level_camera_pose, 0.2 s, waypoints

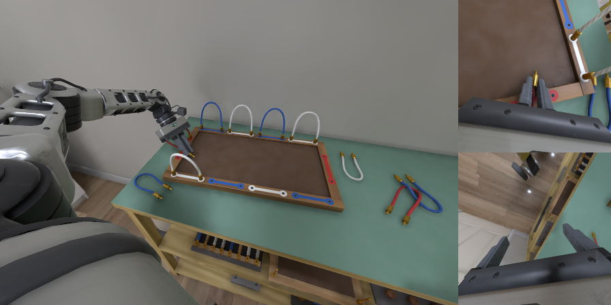R 387 245 -40, 0 100 0, -34 0 94, 110. L -156 424 490, 48 81 -33, -57 1 -82, 11. Base. Head 35 41. Camera 1299, 0 66 75, 100 0 0
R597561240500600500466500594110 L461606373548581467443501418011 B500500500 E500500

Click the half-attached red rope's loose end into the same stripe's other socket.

L461606372547582468444500417000
